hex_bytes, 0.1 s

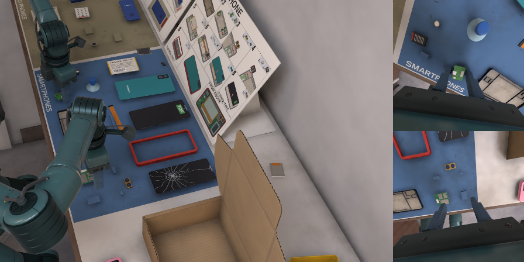R -161 1065 798, 0 100 -1, 41 -1 -91, 57. L -295 1133 1126, -1 100 0, 63 0 -77, 37. Base. Camera 1151, 6 75 66, 100 -8 0

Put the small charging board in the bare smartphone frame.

8008008008008008007C2800800800800800800D13802804802
